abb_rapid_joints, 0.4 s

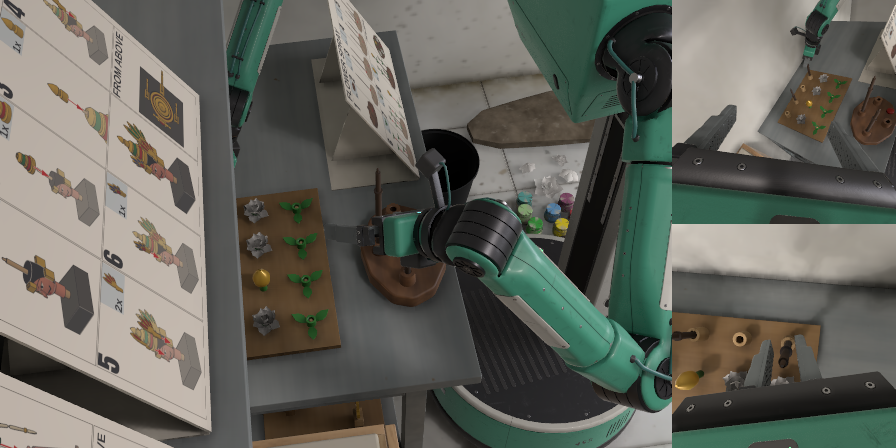R joints 84 24 -122 74 71 -41 -121, 734 -171 136, 38 4 -93, 11 -99 0, 27. L joints 27 45 10 121 -91 90 -49, 533 309 522, 47 -69 -55, -87 -25 -43, 110. Torso joints 781. Camera 728 1007 1467, -13 -60 -79, -96 27 -5
T_ROB_R: MoveAbsJ [83.9,24.3,-122.0,73.8,70.9,-41.1,-120.8], vmax, fine, tool0;
T_ROB_R: g_MoveTo 26.7;
T_ROB_L: MoveAbsJ [26.6,45.2,9.6,121.3,-90.9,89.6,-48.7], vmax, fine, tool0;
T_ROB_L: g_MoveTo 110.0;
Set_torso [780.9];

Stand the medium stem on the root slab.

T_ROB_R: MoveAbsJ [83.6,24.1,-122.0,73.1,70.9,-41.0,-121.1], vmax, fine, tool0;
T_ROB_R: g_MoveTo 0.0;
